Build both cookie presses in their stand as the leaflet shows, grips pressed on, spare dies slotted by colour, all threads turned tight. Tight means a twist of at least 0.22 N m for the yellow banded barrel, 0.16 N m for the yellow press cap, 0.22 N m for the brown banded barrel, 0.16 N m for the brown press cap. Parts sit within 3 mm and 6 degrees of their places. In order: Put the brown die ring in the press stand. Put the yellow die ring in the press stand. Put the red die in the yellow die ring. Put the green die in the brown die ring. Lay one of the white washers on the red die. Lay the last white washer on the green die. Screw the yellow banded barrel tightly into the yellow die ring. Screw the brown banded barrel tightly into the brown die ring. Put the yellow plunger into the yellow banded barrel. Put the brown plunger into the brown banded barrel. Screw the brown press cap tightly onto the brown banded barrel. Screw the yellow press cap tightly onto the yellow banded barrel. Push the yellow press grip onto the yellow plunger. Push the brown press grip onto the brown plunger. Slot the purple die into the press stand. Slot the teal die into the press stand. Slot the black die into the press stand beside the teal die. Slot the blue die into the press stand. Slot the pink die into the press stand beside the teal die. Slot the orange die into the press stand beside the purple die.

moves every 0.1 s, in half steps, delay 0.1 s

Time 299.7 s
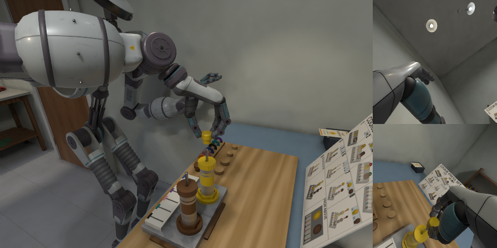C524 R512567389503600500600497501023t521534653i534577655m509578654e381500339 L538574520586501450503600508119t521514652i530370654m506370654e398623606

hold
hold
hold
hold
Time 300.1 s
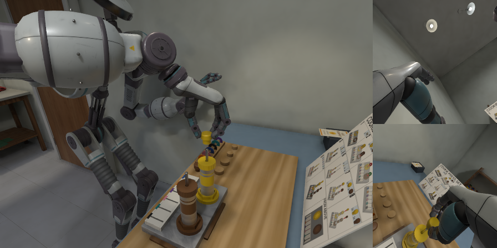C524 R511567389503600500600497501023t521534653i534577655m509578655e381500339 L538574520586501450503600508119t521514652i530370654m506370654e398623606

R500502500
hold
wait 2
R500516498
R500532496
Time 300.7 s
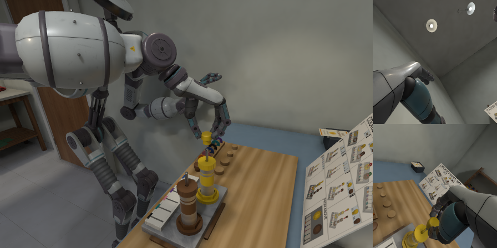C524 R511567389503600500600497501023t521534653i534577655m509578655e381500339 L538574520586501450503600508119t521514652i530370654m506370654e398623606

R500538498498500502500e508504498
R500528498
R500514502500500500500
hold
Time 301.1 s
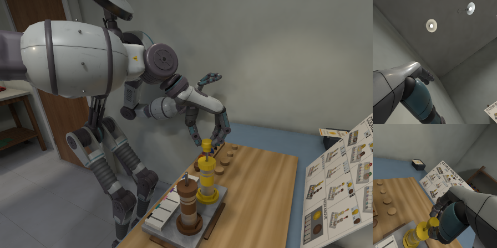C524 R511573389502600499600498501023t521534653i534577655m509578655e382501339 L538574520586501450503600508119t521514652i530370654m506370654e398623606

hold
hold
R500508500t502512497i499493498m500494498
R500518500t502519495i499490497m500491496
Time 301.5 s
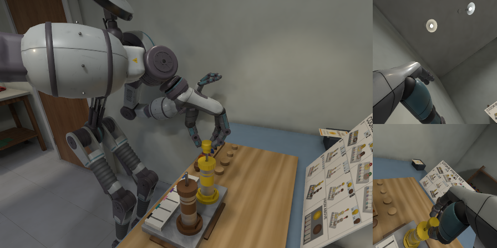C524 R511574389502600500600498501023t521534653i534577655m509578655e382501339 L538574520586501450503600508119t521514652i530370654m506370654e398623606

R498522500t503521494i498489497
R498526500t503522493m499490496
R500532498t503525492i498488496m499489496
R500536498t503528491i498486495m499488495
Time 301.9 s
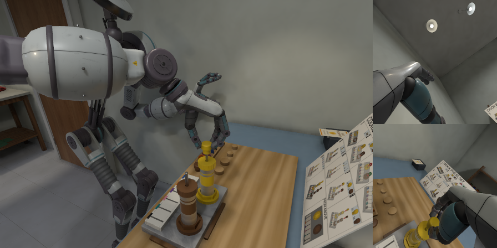C524 R511576389503600500600497501022t521535653i534577655m509577654e382502338 L538573520586501450504600508119t521514652i530370654m506370654e398623606

Rt504529491
hold
R500536496
hold
R500534496
R500522496
